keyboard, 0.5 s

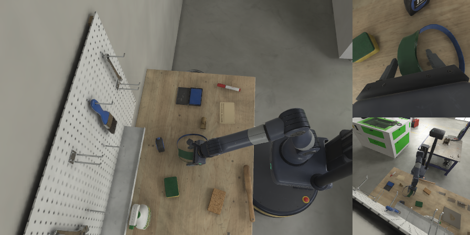R -20 1350 373, -51 86 6, 10 -1 100, 78. Camera 2298, -6 91 40, 100 7 0

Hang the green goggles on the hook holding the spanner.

> x40
